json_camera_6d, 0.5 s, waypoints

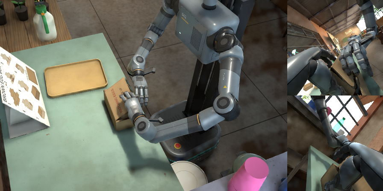R -3 33 1559, 1 99 14, 10 14 -98, 64, tips 16 6 124, 27 87 124, 6 87 125, -16 86 121. L -60 44 1493, -26 1 97, 34 94 8, 88, tips 17 4 124, 28 -100 124, 6 -100 125, -17 -99 121. Base. Camera 2080, 4 -64 -76
{"right": {"position": [-0.003, 0.033, 1.559], "rotation": [0.995, -0.028, 0.099, 0.102, 0.142, -0.985], "gripper": 0.064, "thumb": [0.016, 0.006, 0.124], "index": [0.027, 0.087, 0.124], "middle": [0.006, 0.087, 0.125], "ring": [-0.016, 0.086, 0.121]}, "left": {"position": [-0.060, 0.044, 1.493], "rotation": [0.907, -0.345, 0.244, 0.335, 0.939, 0.079], "gripper": 0.088, "thumb": [0.017, 0.004, 0.124], "index": [0.028, -0.100, 0.124], "middle": [0.006, -0.100, 0.125], "ring": [-0.017, -0.099, 0.121]}, "base": [0.000, 0.000, 0.000]}

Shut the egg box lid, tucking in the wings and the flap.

{"right": {"position": [-0.001, 0.044, 1.575], "rotation": [0.998, 0.048, 0.035, 0.028, 0.143, -0.989], "gripper": 0.064, "thumb": [0.017, 0.007, 0.124], "index": [0.027, 0.087, 0.124], "middle": [0.006, 0.087, 0.125], "ring": [-0.016, 0.089, 0.121]}, "left": {"position": [-0.057, 0.043, 1.509], "rotation": [0.959, -0.239, 0.153, 0.265, 0.948, -0.175], "gripper": 0.090, "thumb": [0.018, 0.008, 0.123], "index": [0.028, -0.098, 0.124], "middle": [0.006, -0.100, 0.125], "ring": [-0.017, -0.099, 0.121]}, "base": [0.000, 0.000, 0.000]}
